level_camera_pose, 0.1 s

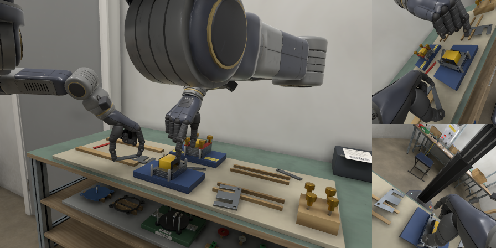R 9 212 623, 0 100 0, -46 0 -89, 46, tips 15 5 125, 15 89 126, 6 43 75, -10 40 67, -22 39 60. L -164 261 688, 0 100 -1, -83 0 -55, 43, tips 15 -7 124, 15 -85 126, 6 -45 63, -10 -43 56, -22 -42 51. Base. Camera 329, 1 23 97, 100 -4 0
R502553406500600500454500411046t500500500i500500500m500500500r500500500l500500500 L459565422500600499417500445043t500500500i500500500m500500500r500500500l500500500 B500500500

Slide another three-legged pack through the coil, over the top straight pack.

R508554401502600503457504410046i499500500l501500500 L460563422501600499409500459028t501477498i501522498l501501501
